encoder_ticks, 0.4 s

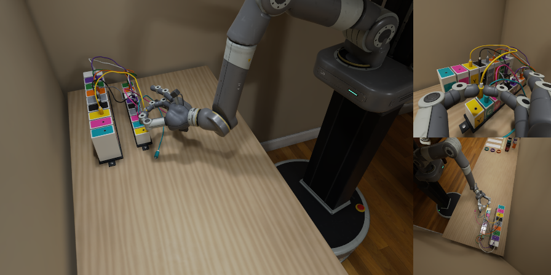R joints 10 61 1 107 67 -89 109, 708 -284 139, 64 -75 -13, -76 -65 -2, 5, tips 0 -17 157, 30 96 176, 0 11 159, -30 95 176. Torso joints 834. Base. Camera 929 532 813, -35 -62 -70, -87 50 0
2163,2745,2060,3267,2816,1039,3283,5,0,-17,157,30,96,176,0,11,159,-30,95,176,834,0,0,2048

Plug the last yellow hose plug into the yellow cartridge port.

2146,2836,2048,3172,2851,1010,3266,0,0,3,143,30,96,176,0,-20,135,-30,95,176,834,0,0,2048
